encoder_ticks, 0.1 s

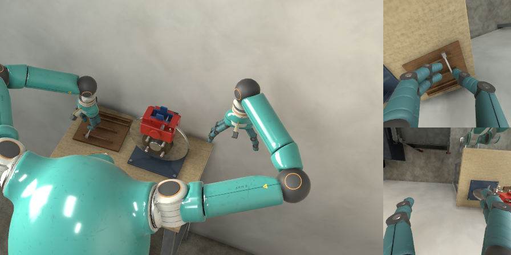R joints 88 100 -55 115 112 -101 -49, 359 -366 350, 0 0 -100, 0 100 0, 126, tips 0 -75 146, 12 74 147, -12 74 147. L joints 91 55 -90 102 -101 71 131, 490 175 103, 14 7 -99, 46 88 13, 18, tips 0 18 146, 12 -17 146, -12 -17 147. Torso joints 474. Base. Camera -690 -316 1612, 64 5 -76, 21 -97 11
3045,3183,1425,3362,3327,903,1490,126,0,-75,146,12,74,147,-12,74,147,3084,2678,1028,3209,901,2861,3539,18,0,18,146,12,-17,146,-12,-17,147,474,0,0,2048

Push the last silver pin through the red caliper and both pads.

3045,3183,1425,3362,3327,903,1490,126,0,-75,146,12,74,147,-12,74,147,3061,2670,1022,3181,886,2841,3527,18,0,18,145,12,-17,146,-12,-17,147,474,0,0,2048
